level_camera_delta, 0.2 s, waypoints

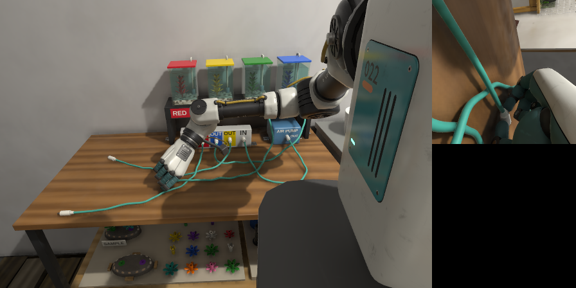R -174 465 621, -67 74 6, -8 0 -100, 5, tips 17 33 106, 18 62 108, 6 43 74, -10 40 66, -22 39 60. Base. Camera 466, -2 48 88, 100 4 0

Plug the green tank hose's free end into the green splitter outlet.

R501503502500500500501t500497500i500495500m500501500r500500500l500500500 B500500500
